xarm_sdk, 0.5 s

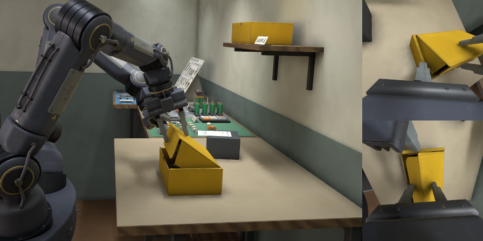R 453 41 132, 32 0 -95, 95 0 32, 48. L 458 141 83, 47 -46 -76, -39 -87 28, 0. Base. Camera 287 -1143 404, 15 97 -19, 99 -14 3
right.set_servo_cartesian([452.8, 41.2, 131.8, 161.6, 0.0, 89.9])
right.set_gripper_position(370)
left.set_servo_cartesian([458.2, 141.4, 82.8, 159.4, -36.0, -11.8])
left.set_gripper_position(0)
base.move(0.0, 0.0, 0.0)

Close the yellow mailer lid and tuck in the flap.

right.set_servo_cartesian([445.8, 40.7, 104.4, 148.5, 0.5, 89.6])
right.set_gripper_position(434)
left.set_servo_cartesian([457.6, 140.7, 76.5, 160.1, -35.4, -12.2])
base.move(0.1, -0.1, 0.0)
